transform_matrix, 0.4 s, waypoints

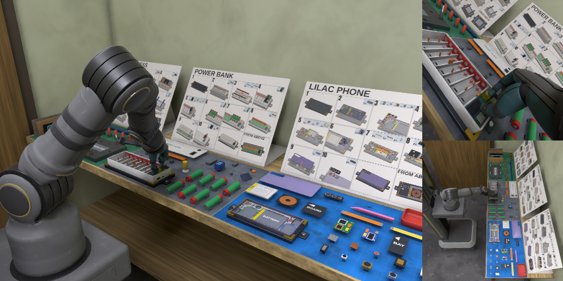R 458 101 39, 4 17 -98, 96 26 9, 11, tips 13 23 105, 13 56 105, 6 37 62. Base. Camera -184 -594 494, 74 57 -37, 60 -80 -2
matrix: -0.276 0.960 0.044 0.458 0.948 0.265 0.174 0.101 0.156 0.090 -0.984 0.039; gripper: 0.011; thumb: 0.013 0.023 0.105; index: 0.013 0.056 0.105; middle: 0.006 0.037 0.062
base: 0.000 0.000 0.000

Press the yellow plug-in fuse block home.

matrix: -0.208 0.976 0.056 0.458 0.966 0.197 0.165 0.103 0.150 0.088 -0.985 0.035; thumb: 0.012 0.022 0.105; index: 0.013 0.055 0.105; middle: 0.006 0.037 0.061
